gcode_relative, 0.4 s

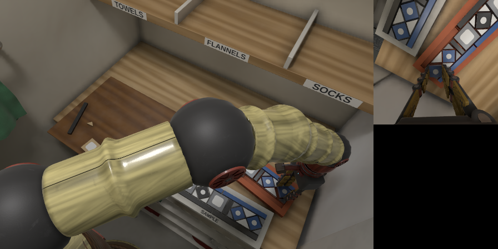R 620 -442 55, 0 1 -100, 83 56 0, 35. Base. Camera 193 -290 845, 49 27 -83, 52 -85 3

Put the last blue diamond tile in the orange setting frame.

G91 G1 X-0.3 Y1.8 Z-0.6 A0.0 B0.0 C0.0 S32.7
